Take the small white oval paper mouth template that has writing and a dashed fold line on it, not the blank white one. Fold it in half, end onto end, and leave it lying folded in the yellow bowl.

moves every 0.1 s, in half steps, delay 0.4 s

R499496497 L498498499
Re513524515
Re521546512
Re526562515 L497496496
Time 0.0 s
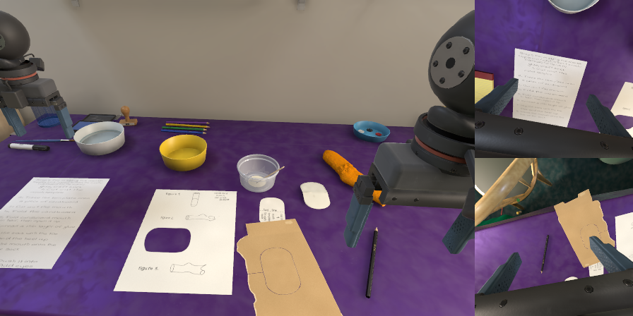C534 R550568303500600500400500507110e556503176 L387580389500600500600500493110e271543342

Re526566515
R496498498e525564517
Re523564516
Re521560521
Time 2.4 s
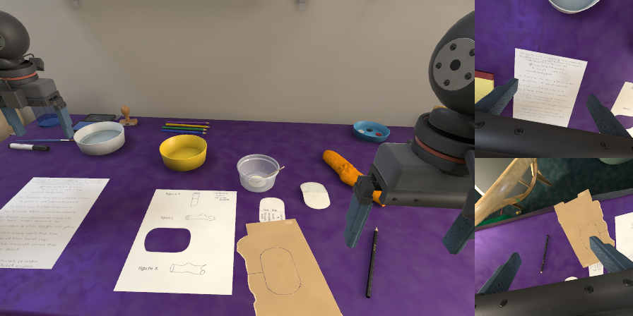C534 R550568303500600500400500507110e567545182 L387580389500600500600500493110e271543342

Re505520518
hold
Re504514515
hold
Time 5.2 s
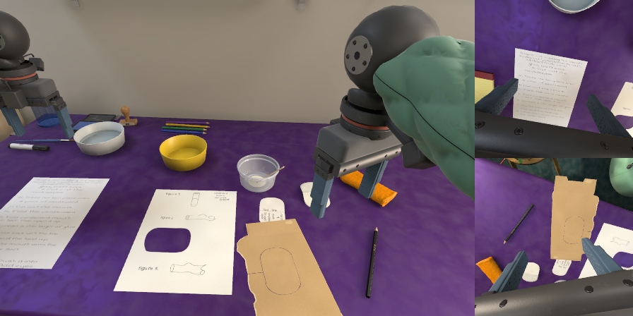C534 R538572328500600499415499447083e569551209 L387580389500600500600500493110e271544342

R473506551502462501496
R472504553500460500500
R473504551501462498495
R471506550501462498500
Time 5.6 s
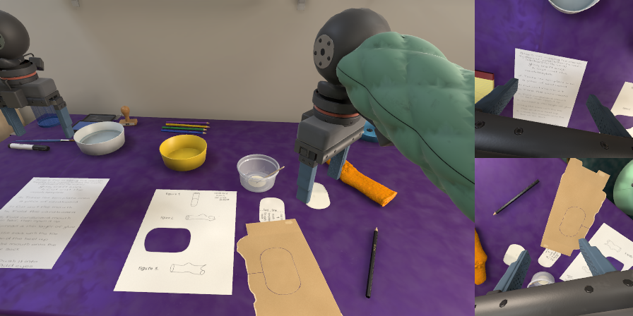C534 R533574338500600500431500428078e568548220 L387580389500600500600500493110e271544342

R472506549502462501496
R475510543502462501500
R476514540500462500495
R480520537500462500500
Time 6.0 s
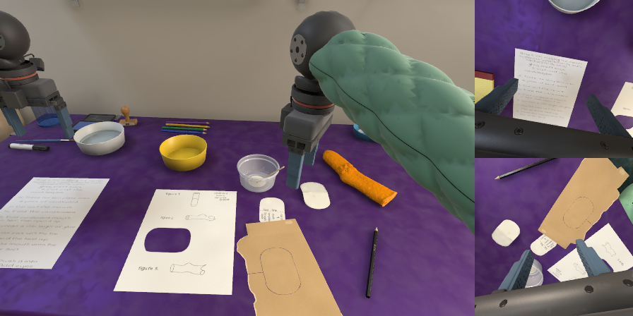C534 R527576351500600500457500410065e567546232 L387580389500600500600500493110e271543342

R482526533500464500488e488500543
R483554530503478499500e490502535
R482580529503492499489
R487598518
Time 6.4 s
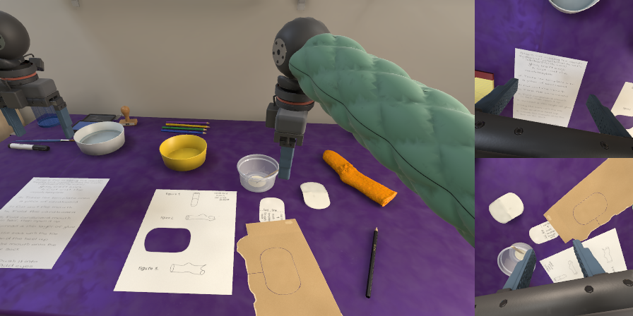C534 R523579358500600499480499402060e564546241 L387580389500600500600500493110e271543342

R494602508500500500493
R498588499
R499572497
R497540496
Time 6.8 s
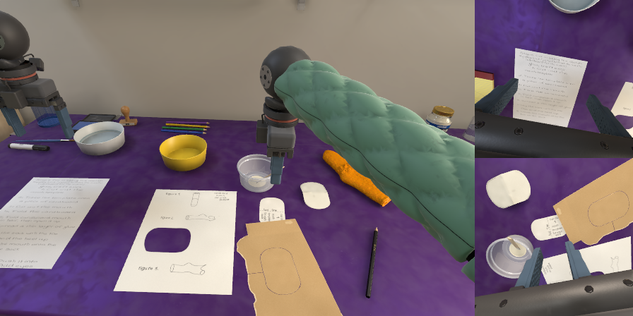C534 R520595364500600500490500400037e563548245 L387580389500600500600500493110e271543342

hold
R498496499
hold
hold
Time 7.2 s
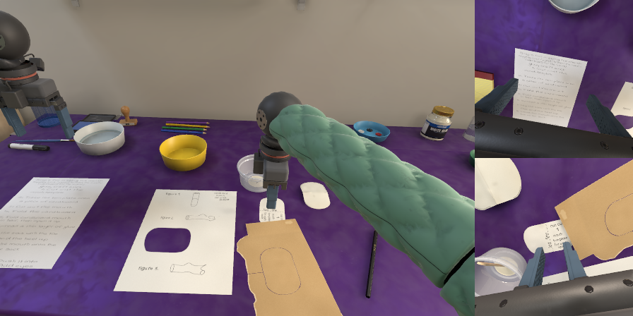C534 R520611365500600500490500400030e563552245 L387580389500600500600500493110e271543342

hold
R497494496
R497492496
hold
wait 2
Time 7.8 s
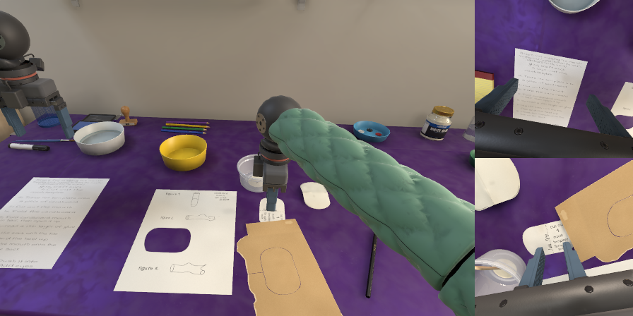C534 R520611364500600500490500400030e563552245 L387580389500600500600500493110e271543342

R498518499e495502515
R497540501e495504515
R496542503
R497528501500498500500
R500512500500484500500
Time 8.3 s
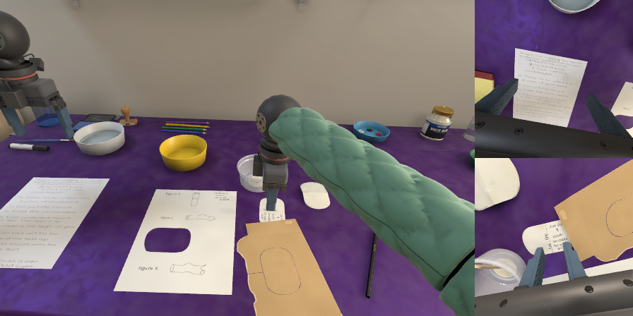C534 R520612364500600500490500400030e563552245 L387580389500600500600500493110e271543342

R501500498500470500500
R502500501500462500500
R502500501500462500500
R502500501500460500500
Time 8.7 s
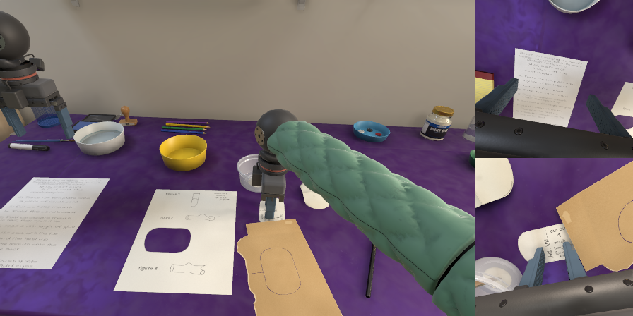C534 R520619365500600500492500400030e563553246 L387580389500600500600500493110e271543342

R503500499500460500500
R503500499500462500500
R503500499500460500500
R502500501500460500500
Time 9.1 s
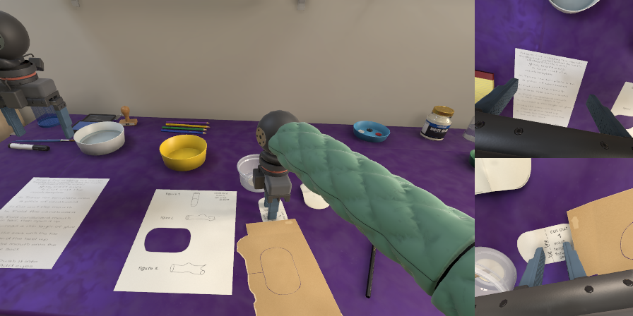C534 R521619365500600500518500402030e563554246 L387580389500600500600500493110e271543342

R502500501500460500500e497500514
R502500501500462500500
R504500502500462500500
R504500502500460500500
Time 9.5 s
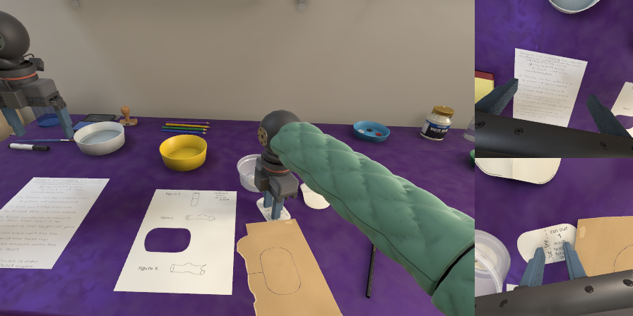C534 R522619366500600500547500412030e563554246 L387580389500600500600500493110e271543342

R504500502500460500500
R504500502501462498500
R502500501501462498500
R502500501500460500500
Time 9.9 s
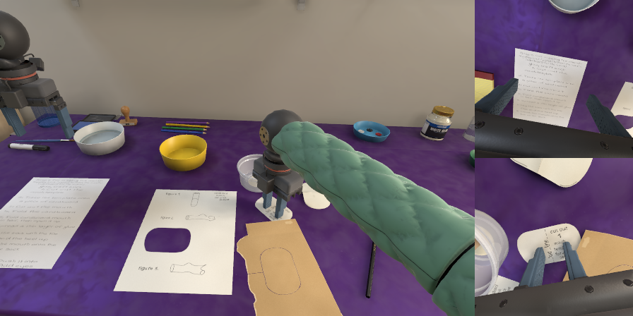C534 R523619366500600500567500426030e563554246 L387580389500600500600500493110e271543342

R504500502500460500500
R504500502500460500500
R504500502500464500500e497496514
R502500501500476500500
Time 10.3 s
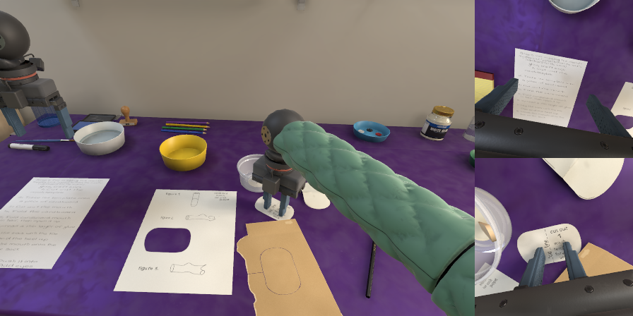C534 R524619367500600500585500447030e563554247 L387580389500600500600500493110e271543342

hold
hold
hold
R498490499
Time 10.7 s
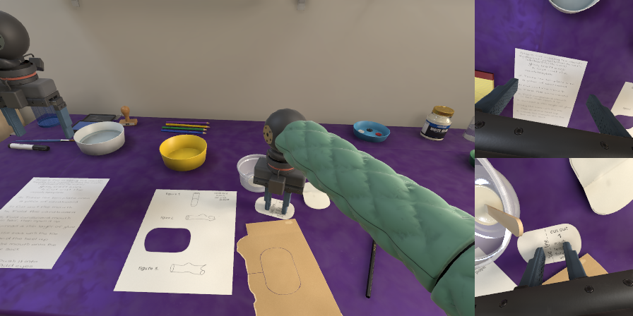C534 R525619367500600500596500471030e563553247 L387580389500600500600500493110e271543342

R498482499500500500537
R495480506
R492484512500500500540
R493490510500500500540
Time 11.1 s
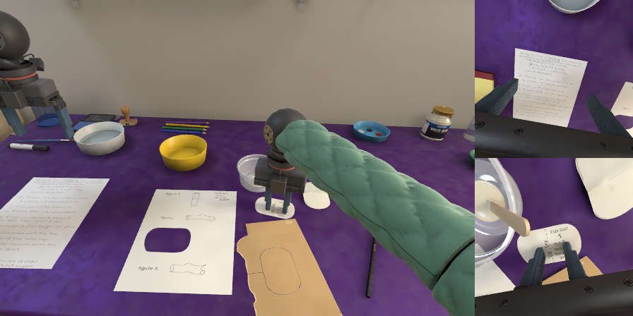C534 R525618367500600500596500473030e563553247 L387580389500600500600500493110e271543342

R496496503500502500540
R499498497500502500532
R499496497
hold
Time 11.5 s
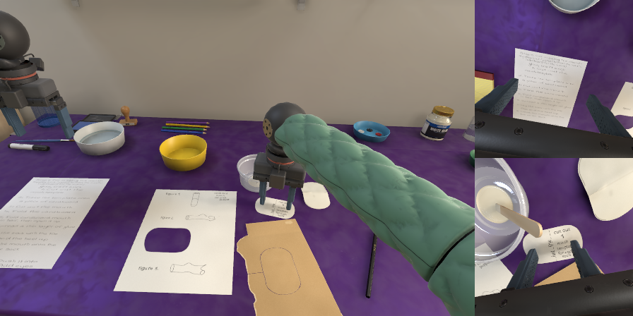C534 R524616370500600499596500472081e562553249 L387580389500600500600500493110e270543342

R498496499
R498504499
R498510499
R499512497
R499510497
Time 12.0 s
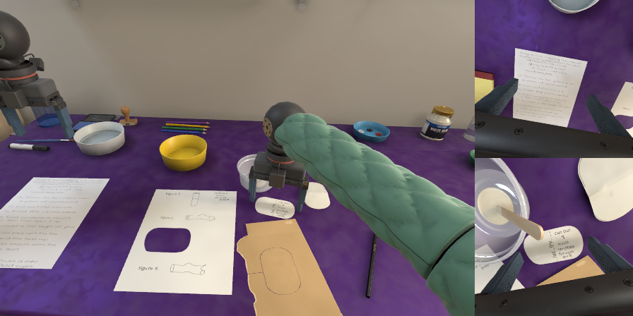C534 R524616370500600499596500472103e562553249 L387580389500600500600500493110e270543342

hold
hold
hold
R496500498500500500497
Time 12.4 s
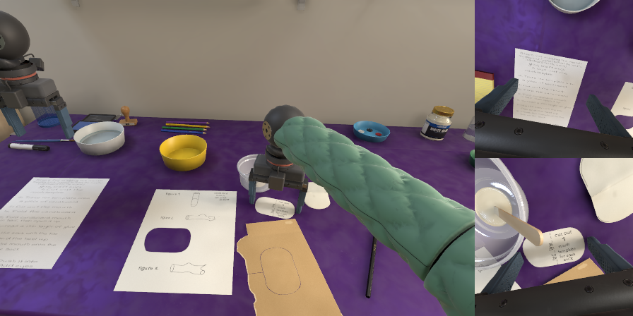C534 R524619370500600499596500472103e562554249 L387580389500600500600500493110e271543342

hold
R496500498500498500486
hold
R499500497500500500490
hold
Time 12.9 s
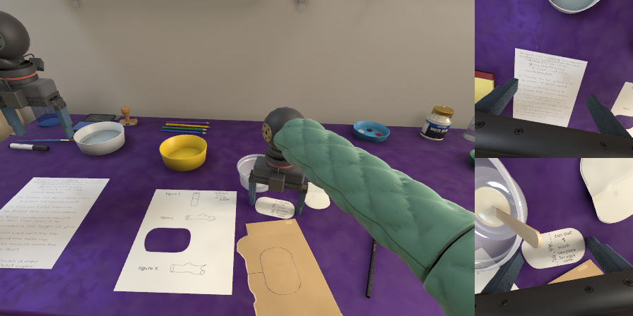C534 R524619370500600500596500472102e562554249 L387580389500600500600500493110e271543342

R499500497500500500490
R499500497500500500490
R498500499500498500490
R498500499500498500490
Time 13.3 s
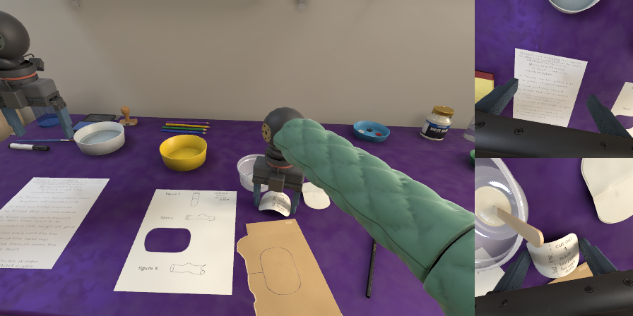C534 R524619370500600500596500472079e562554249 L387580389500600500600500493110e271543342

R498500499500500500490
R499500497500500500490
R499500497500500500490
R499498497500500500490
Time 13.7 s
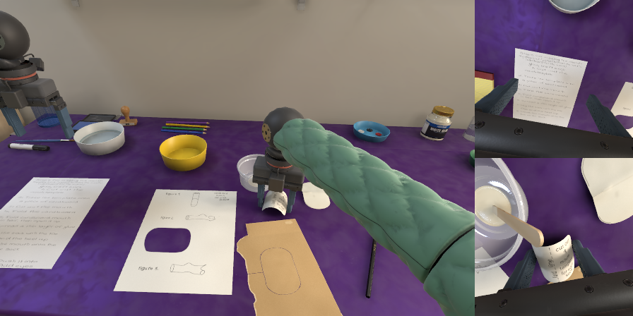C534 R524619370500600500596500473050e562554249 L387580389500600500600500493110e271543342

R496498498500500500490
R496498498500498500490
R496498498500498500490
R499498497500500500490
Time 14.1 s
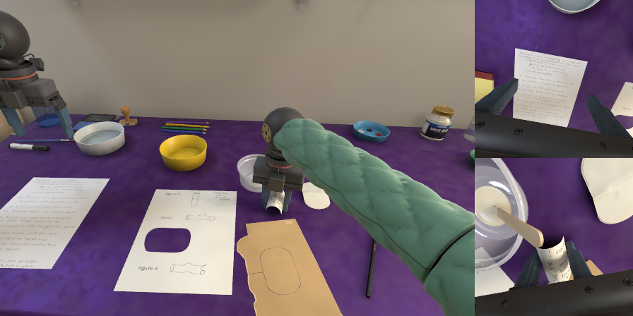C534 R524619370500600500596500473039e562554249 L387580389500600500600500493110e271543342

R499498497500500500490
R499498497500500500491
R498498499500500500495
hold
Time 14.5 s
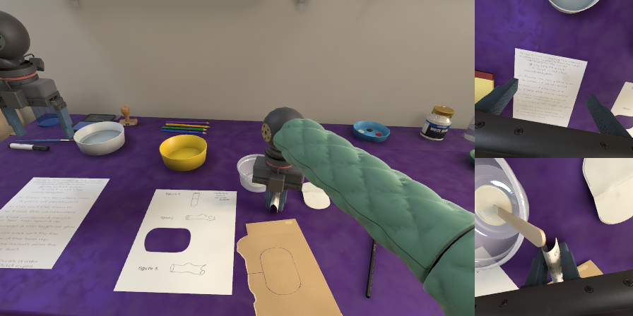C534 R524619370500600500596500473009e562554249 L387580389500600500600500493110e271543342

R498498499500500500495
hold
hold
hold
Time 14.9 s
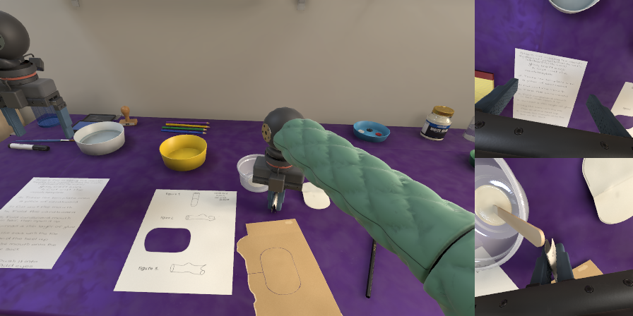C534 R524619370500600500596500473002e562554249 L387580389500600500600500493110e271543342

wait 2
R498456499
R496416500e495478511
R480396513503500504500e491474522
R461408526502500505500e483478545
R439430544502500510500e476484559 L498496499
R424454556504500515500 Le513498504
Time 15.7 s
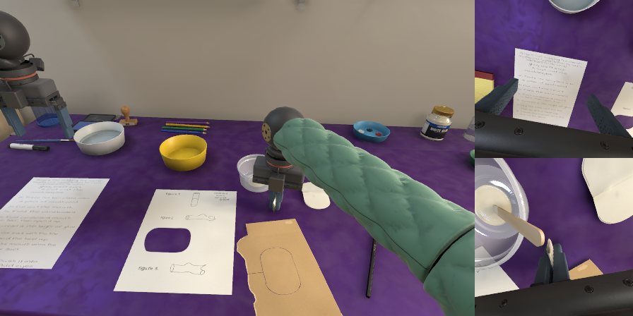C534 R524614370500600500596500473002e562552249 L387580389500600500600500493110e271543342

R416470564505500518500
R413474565506500516500
R412490562505500518500
R409494565506500521500
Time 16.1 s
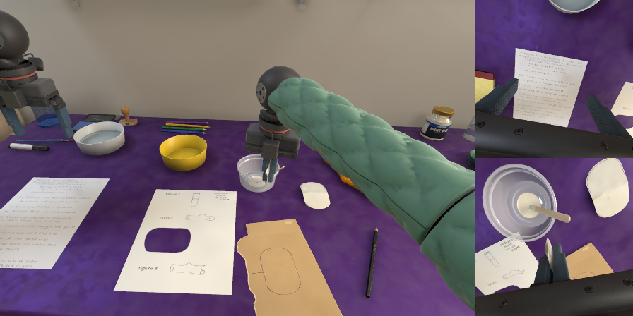C534 R513598378493600502596507473002e559547257 L387580389500600499600500493110e271544342

R411502564507502521500
R410506566507502521500 L499496497
R411510564507500521500
R411512564506500521500e453524570
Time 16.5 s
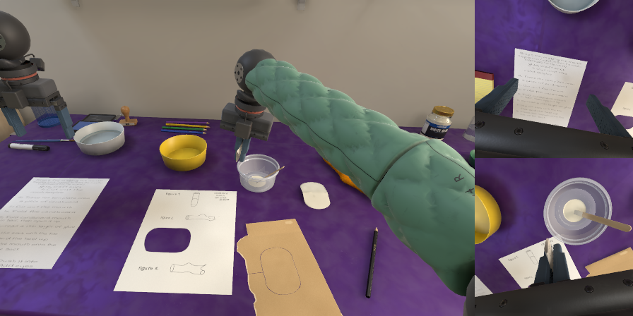C534 R495595392480598505594521474002e552548271 L387580389500600500600500493110e271542342

R413510565506502521500e451524569
R414510563508502520500e450522567
R418512558506500519500
R431506551506500516500
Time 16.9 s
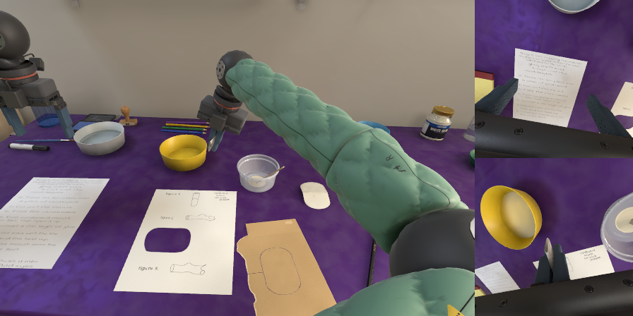C534 R479597404467594509590534475002e544552283 L387580389500600500600500493110e271542342

R457502528504500511500
R483498507
R499496497502502501500
hold
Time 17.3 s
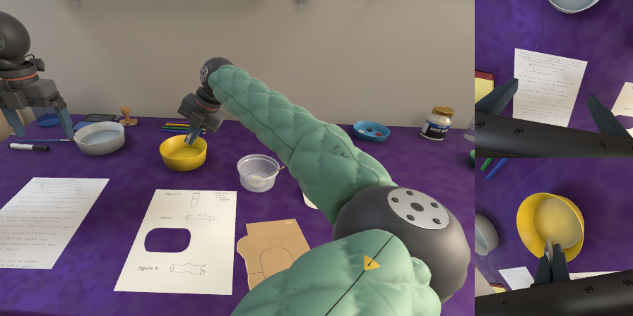C534 R461600419453588513584548476002e536556295 L387580389500600500600500493110e271542342

hold
R496526503
R495554506e482528518
R495562506e482528518 L498498499
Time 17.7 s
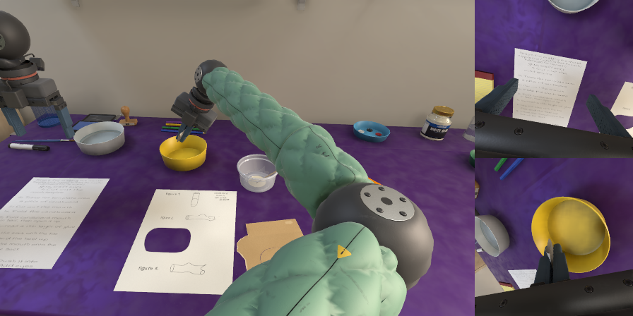C534 R459600420452586514583550476002e535557295 L387579389500600500600500493110e271542342

R496548505
R495538502
R495524502500500500516
R493508501
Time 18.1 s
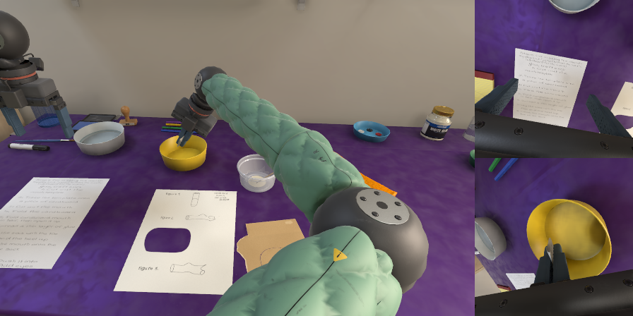C534 R458609421452586514583550476002e534560296 L387580389500600500600500493110e271542342

R488496501500500500531
R483486503 L499498497
R481490502501500498507
R486490502
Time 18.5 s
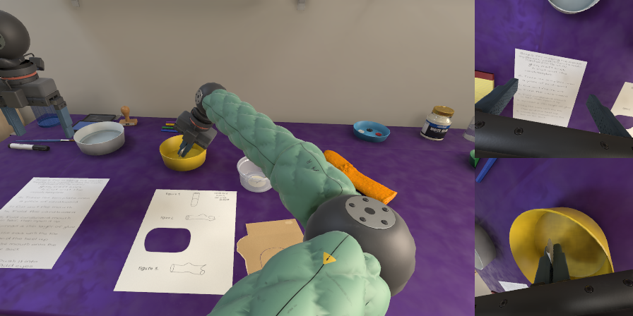C534 R458616422452586514583550475002e533563297 L387580389500600500600500493110e271543342

R496492500499500497500
R507488495495500487500
R517484493493500474500
R520478492492500467500e471456533
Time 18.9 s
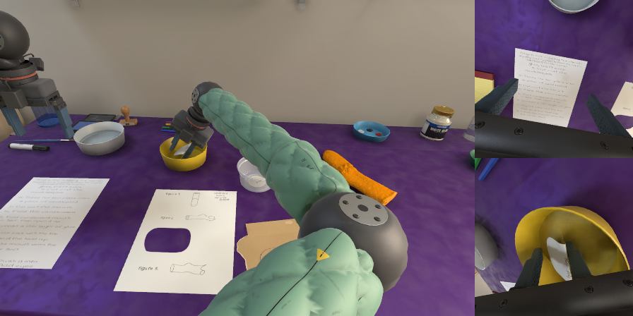C534 R455614423452587514583550476038e532562298 L387580389500600500600500493110e271543342

R521478493491500464500e466456534
R522478491491500464500
R522480491491500464500
R524478492489500463500
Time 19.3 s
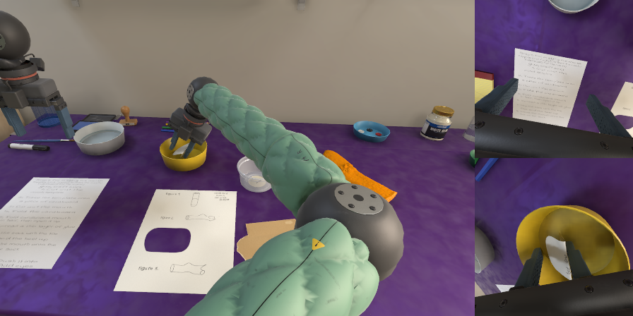C534 R457612422465593510590536474038e530556301 L387580389500600500600500493110e271543342

R520478492490506466500
R512484494493542479500e471482524
R503490495495580491500e478492518
R499496497498602499500e481500515
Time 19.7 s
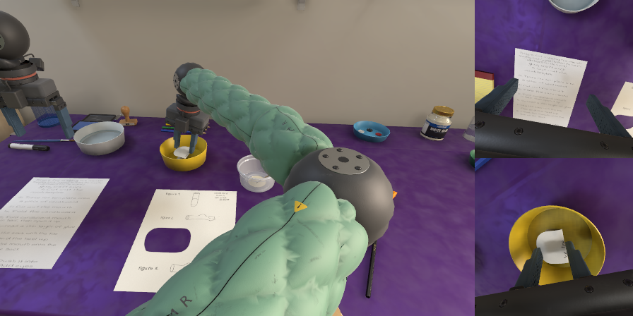C534 R462609421487599504595514472038e525548305 L387580389500600500600500493110e271542342

R499498497500610500500
R498494499500612500500e488506510
R498496499500612500500
R496496498500610500500e485500513
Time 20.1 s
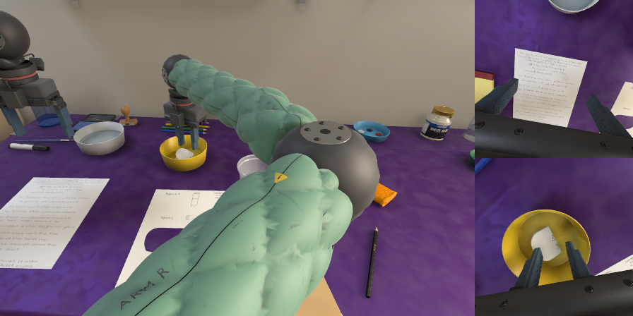C534 R464607420500600500572500430038e523543307 L387580389500600500600500493110e271542342

R497498496500598500500
R498494499500564500500
R501498498500526500500
hold
